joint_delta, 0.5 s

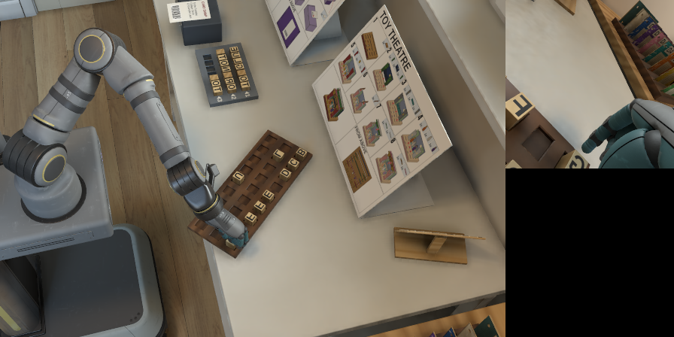R joints -43 54 -83 124 87 34 -41, 436 -217 35, 0 0 -100, 66 -75 0, 16, tips 13 19 104, 13 60 105, 5 36 62. Torso joints 403. Base. Camera 290 -796 1255, 16 52 -84, 97 -26 3

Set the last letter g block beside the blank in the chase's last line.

R504501508500508496493498t500502500i500497500m500500500 B500500500
